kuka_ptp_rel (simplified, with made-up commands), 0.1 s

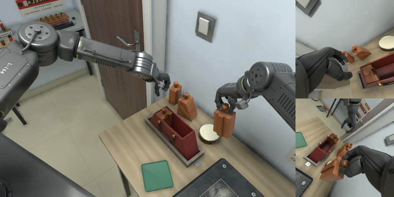R joints 102 48 -105 87 109 -55 -32, 584 -200 1058, 4 -15 -99, 44 89 -12, 9, tips 13 29 103, 20 51 105, 5 51 104, -9 36 47, -18 35 42. L joints 101 22 -117 86 65 -49 70, 624 50 993, 0 0 -100, -99 17 0, 30, tips 12 -18 105, 20 -60 105, 5 -61 106, -9 -34 55, -18 -33 50. Torso joints 770. Base. Camera 92 -211 1550, 60 37 -71, 50 -87 -3

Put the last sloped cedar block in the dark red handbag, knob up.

R: PTP_REL {A1 0.03, A2 -0.34, A3 -0.04, A4 -0.14, A5 -0.09, A6 -0.01, A7 0.23}
R: GRIP(0.0)
L: PTP_REL {A1 -0.06, A2 0.24, A3 -0.02, A4 -0.03, A5 0.06, A6 0.22, A7 -0.21}
SET_base({forward 2.0, left 8.6, turn_left -1.21})
